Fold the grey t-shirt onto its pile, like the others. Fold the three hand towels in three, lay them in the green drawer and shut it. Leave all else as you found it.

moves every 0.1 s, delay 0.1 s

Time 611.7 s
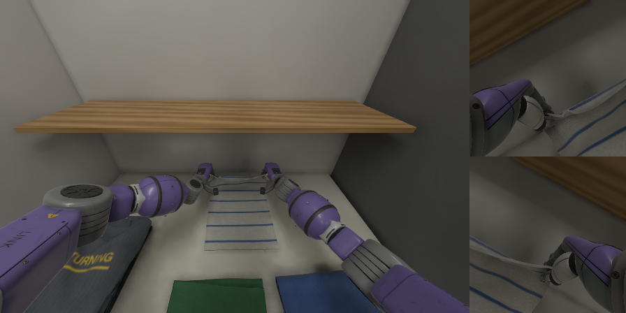C534 R537629393486581556501443582000t516539625i522551626m505548626r487547621e569590277 L473628391516582556500556417000t515463625i521448626m503452625r488453622e427565293 E500534

R500520492501500500500 L500521492502500500500
R500520491501500500500 L499521491
R500520490502500500500 L499520489
R500518489502500500500 L500518488502500500500
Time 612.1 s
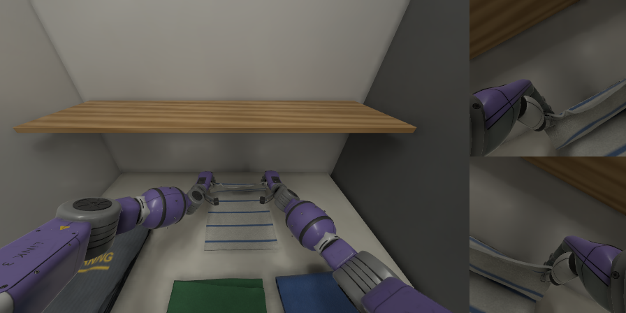C534 R537638389485581557500442582000t516539625i522551626m505548626r487547621e565595273 L473637388516581557499558418000t515463625i521448626m503452625r488453622e429572290 E500534

R500518486502500500500 L500518486
R500517483502500500500 L500518484502500500500
R500516482502500500500 L499516483502500500500
R500515481503500500500 L499517480503500500500e498509493
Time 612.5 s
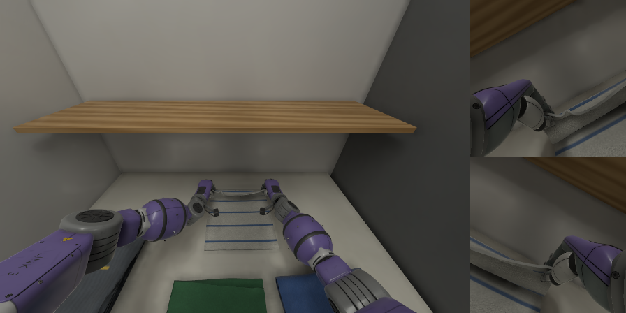C534 R537645384485579559500440580000t516539625i522551626m505548626r487547621e559601267 L473645383516579559499560420000t515463625i521448626m503452625r488453622e429577287 E500534

R500515478 L499516478
R501514478502501500500 L500515479502500500500
R501508486 L500509486
hold
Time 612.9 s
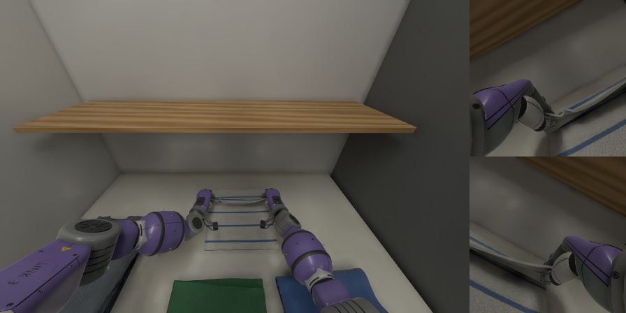C534 R537651376485577562501438578000t516539625i522551626m505548626r487547621e554606258 L473651374516577562499562422000t515463625i521448626m503452625r488453622e428581284 E500534

hold
hold
R500501500
hold
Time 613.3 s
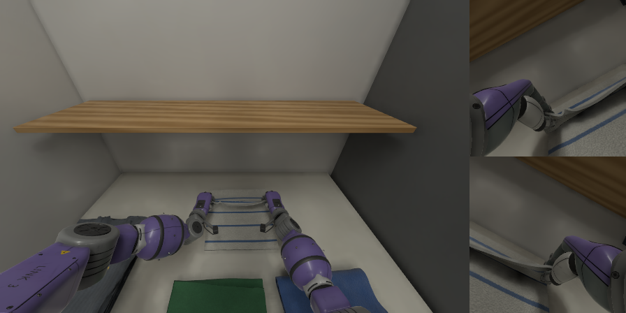C534 R537652374486577562501437578000t516539625i522551626m505548626r487547621e553607256 L473652373516577562499563422000t515463625i521448626m503452625r488453622e427581283 E500534

hold
hold
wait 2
Rt503533485i497481491m500491495 Lt504468485i498521490m501508495r499499500
Rt501521491i498490495m500498497r500504501 L499500501t502479492i499512495m501501498r499496500
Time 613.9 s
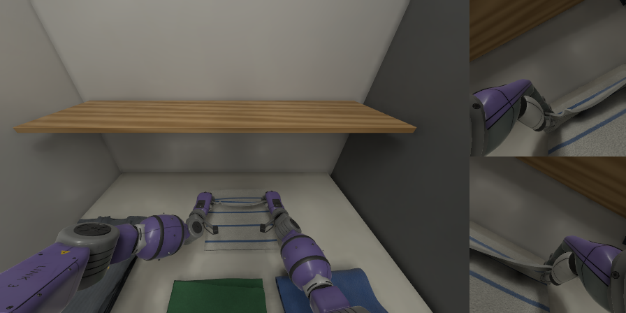C534 R537652374486577562501437578000t516539625i522551626m505548626r487547621e553607256 L473652373516577562499563422000t515463625i521448626m503452625r488453622e427581283 E500534

Rt500504497i499501499m500506499r500508500 Lt500494498i500500499m501494500r499490501
Rt500497499i500508501m500509500r500510501 Lt500500499i500492500m501491500r501493499
Rt499496499i499504499m500508500r500507500 Lt500501499i500493500m501492500r500493500
Rt499496500m500506500 Li500496499m501494500
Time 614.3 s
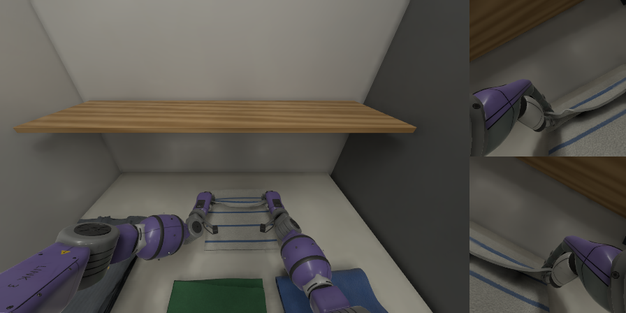C534 R537652374486577562501437578002t515539624i522557626m504555625r487555622e553607256 L473652373516577562499563422002t515462624i521443626m504446625r488445622e427581283 E500534

Rm500502500 Li500500499m501498500
Rt500500501m500499500 Li500502499r500499500
R500499501t500498500i500502500m500501500r500503500 Lt500503500i500499500m500498500r500497500
hold
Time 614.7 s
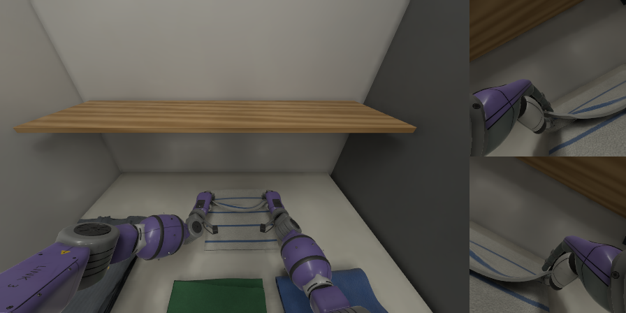C534 R537652374486577562501437578007t515536625i521558625m504558625r487557622e553607256 L473652373516577562499563422006t515464624i521442625m505442625r487442622e427581283 E500534

Ri500502500
hold
Rt500497500i500503500m500503500r500503500 Lt500503500i500497500m499497500r500497500
R500500501 L500500501
Lm500498500
